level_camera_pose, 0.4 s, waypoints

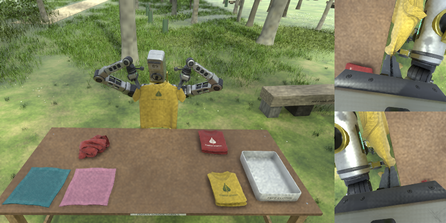R -200 707 1422, 34 94 -7, 0 -7 -100, 3. L 106 707 1423, -34 94 -7, -3 7 100, 3. Base. Camera 1803, 1 54 84, 100 -2 0
R450677605534594493500493400003 L526677606466594493497507600003 B500500500

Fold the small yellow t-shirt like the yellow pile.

L527677606466594493497507600003 B547500504
